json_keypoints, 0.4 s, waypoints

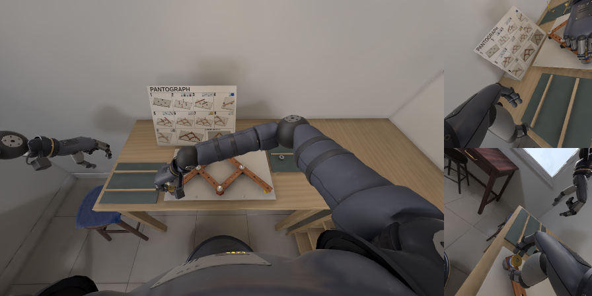R 384 155 70, 0 -1 -100, 14 99 -1, 30, tips 15 25 124, 23 69 125, 6 70 125, -10 40 66, -21 39 59. L 502 412 151, 0 0 -100, -74 68 0, 41, tips 15 -19 124, 24 -75 125, 6 -75 125, -10 -40 65, -21 -39 59. Base. Head -9 53. Camera 124 -11 640, 60 -9 -80, -15 -99 0
{"right": {"points": [383.3, 156.1, 190.1, 380.2, 130.2, 70.3, 387.2, 179.7, 69.8], "thumb": [15.1, 24.5, 124.1], "index": [23.5, 69.3, 125.4], "middle": [6.0, 69.8, 125.4], "ring": [-9.7, 39.8, 65.6], "little": [-21.4, 39.2, 59.4]}, "left": {"points": [501.8, 412.8, 271.4, 479.3, 432.9, 151.4, 524.3, 391.7, 151.5], "thumb": [14.9, -18.9, 123.9], "index": [23.8, -75.1, 125.3], "middle": [6.4, -74.9, 125.2], "ring": [-9.5, -40.3, 65.5], "little": [-21.0, -38.8, 59.4]}, "base": [0.0, 0.0, 0.000], "head": [-0.149, 0.921]}

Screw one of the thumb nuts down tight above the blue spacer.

{"right": {"points": [386.7, 156.5, 190.4, 397.2, 132.7, 70.6, 376.4, 178.7, 70.3], "thumb": [15.2, 24.3, 124.1], "index": [23.6, 69.9, 125.4], "middle": [6.0, 69.7, 125.4], "ring": [-9.7, 39.8, 65.1], "little": [-21.3, 39.3, 58.9]}, "left": {"points": [501.7, 413.2, 271.2, 479.1, 433.5, 151.1, 524.4, 392.0, 151.3], "thumb": [15.0, -18.7, 123.9], "index": [23.8, -75.4, 125.2], "middle": [6.4, -75.0, 125.1], "ring": [-9.6, -40.3, 65.2], "little": [-21.4, -39.5, 58.7]}}
